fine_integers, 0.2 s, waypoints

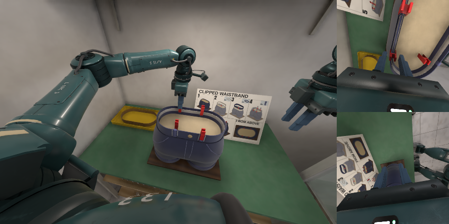R 498 -210 357, -1 0 -100, -98 -22 1, 32. L 524 165 297, 0 0 -100, -98 -21 0, 32. Base. Head 25 40. Camera 106 36 610, 69 32 -64, 42 -91 0
49772,-21008,35671,24469,-19604,-208,3175,52410,16547,29699,24401,-19781,-14,3237,0,0,0,4356,6985

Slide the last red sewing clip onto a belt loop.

49809,-20980,35692,24513,-19641,-245,3175,52319,16505,31099,24489,-19743,-82,3237,-12,10,1,4331,6987
